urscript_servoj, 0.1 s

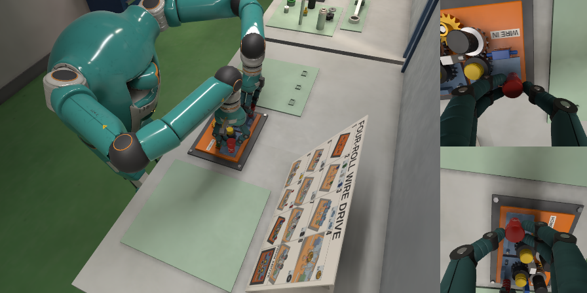R joints 101 48 -62 96 90 -98 -120, 505 -86 72, 0 1 -100, -99 -17 -1, 23, tips 0 -20 146, 12 20 147, -12 20 147. L joints 107 51 -71 96 -85 93 150, 503 92 67, -1 1 -100, 15 99 1, 23, tips 0 21 146, 12 -19 147, -12 -20 147. Torso joints 422. Base. Camera 768 -661 786, -31 57 -76, 91 41 -6
servoj([1.7647, 0.8454, -1.0791, 1.6804, 1.5713, -1.7148, -2.0917]) # right
rq_move(208) # right
set_thumb([0.000, -0.020, 0.146]) # right
set_index([0.012, 0.020, 0.147]) # right
set_middle([-0.012, 0.020, 0.147]) # right
servoj([1.8632, 0.8862, -1.2436, 1.6797, -1.4863, 1.6171, 2.6251]) # left
rq_move(208) # left
set_thumb([0.000, 0.021, 0.146]) # left
set_index([0.012, -0.019, 0.147]) # left
set_middle([-0.012, -0.020, 0.147]) # left
set_torso([0.422])
set_base([0.000, 0.000, 0.0000])

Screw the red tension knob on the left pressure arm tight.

servoj([1.7686, 0.8449, -1.0897, 1.6751, 1.5772, -1.7091, -1.6144]) # right
rq_move(240) # right
set_thumb([0.000, -0.011, 0.143]) # right
set_index([0.012, 0.015, 0.145]) # right
set_middle([-0.012, 0.014, 0.145]) # right
servoj([1.8548, 0.8860, -1.2342, 1.6833, -1.4929, 1.6159, 2.1385]) # left
rq_move(239) # left
set_thumb([0.000, 0.014, 0.143]) # left
set_index([0.012, -0.014, 0.145]) # left
set_middle([-0.012, -0.016, 0.145]) # left
set_base([0.000, 0.000, -0.0001])
